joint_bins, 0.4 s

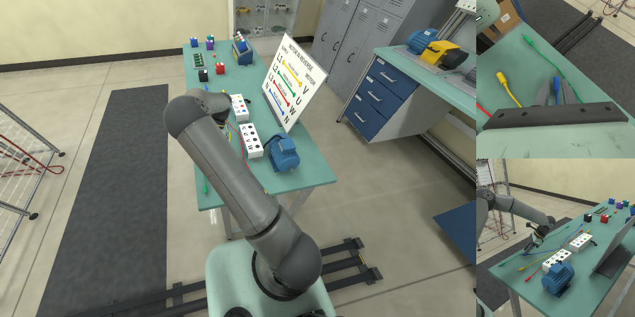R joints -36 56 -47 90 56 95 11, 504 150 36, -50 41 -77, 64 77 0, 24. Torso joints 449. Camera 4 134 652, 58 -13 -80, -22 -98 0

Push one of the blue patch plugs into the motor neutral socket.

126 134 129 132 134 122 125 56 129
